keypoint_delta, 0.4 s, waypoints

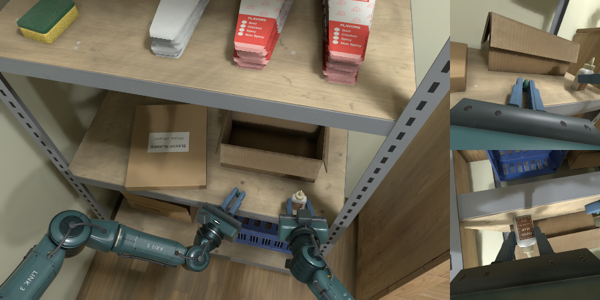R 175 880 391, 8 49 87, -100 1 9, 38. L 20 910 436, 54 1 84, 84 0 -54, 12. Camera 922, -2 84 54, 100 2 0

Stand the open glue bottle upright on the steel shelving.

R500500500526500498474500502 L500500500519499488482500512
